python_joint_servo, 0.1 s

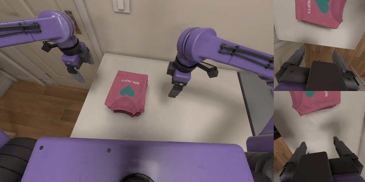R joints 91 53 101 130 -41 -122 40, 368 -142 1041, 0 0 -100, 98 -18 0, 94. L joints 144 55 40 121 -40 -90 -24, 425 241 1041, 0 0 -100, -98 18 0, 94. Torso joints 773. Base. Head 2 63. Camera 113 2 1469, 45 2 -89, 4 -100 0
right.servo_j([1.581, 0.923, 1.762, 2.267, -0.709, -2.123, 0.698])
right.gripper.move(0.094)
left.servo_j([2.515, 0.969, 0.706, 2.113, -0.693, -1.572, -0.422])
left.gripper.move(0.094)
torso.move(0.773)
base.move(0.000, 0.000, 0.000)
head.move(0.035, 1.100)

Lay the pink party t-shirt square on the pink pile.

right.servo_j([1.594, 0.953, 1.758, 2.304, -0.689, -2.122, 0.706])
left.servo_j([2.553, 1.013, 0.681, 2.150, -0.695, -1.598, -0.412])
